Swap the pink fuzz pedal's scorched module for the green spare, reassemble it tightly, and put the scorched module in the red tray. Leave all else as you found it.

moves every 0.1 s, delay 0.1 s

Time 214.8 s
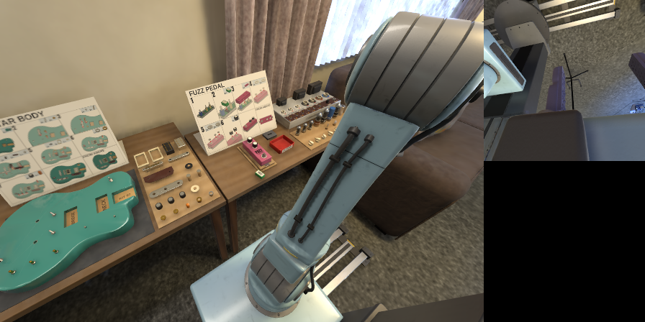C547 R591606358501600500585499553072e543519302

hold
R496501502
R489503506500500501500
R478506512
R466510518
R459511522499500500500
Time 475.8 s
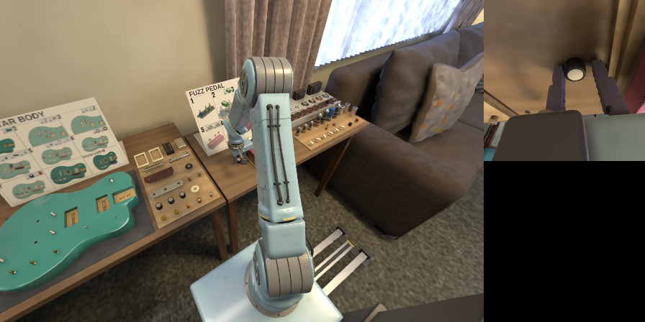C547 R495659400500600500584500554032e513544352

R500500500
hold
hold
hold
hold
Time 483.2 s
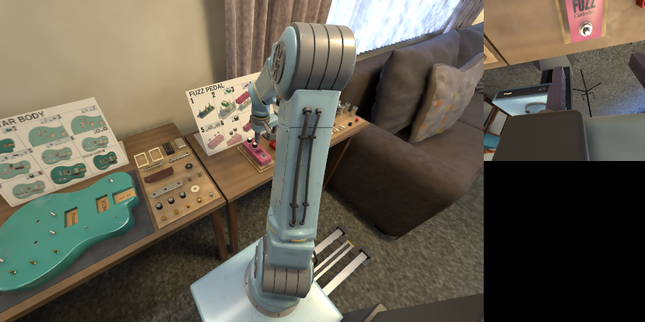C547 R517622393500600500584500554072e525525326

done
